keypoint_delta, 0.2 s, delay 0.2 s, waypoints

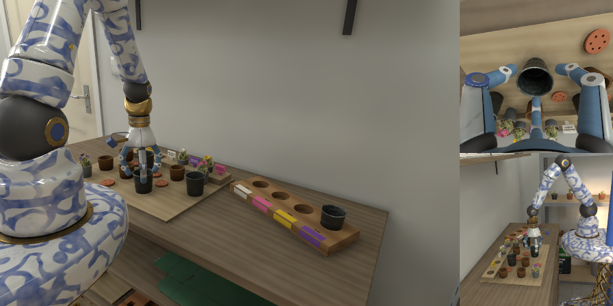R -245 366 822, 1 100 0, -34 1 94, 71, tips 0 -43 146, 38 22 147, -37 21 146. Base. Camera 435, 2 33 94, 100 -5 0

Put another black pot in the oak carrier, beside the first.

R501500501494499509502500487t500507500i494497500m505497500 B500500500
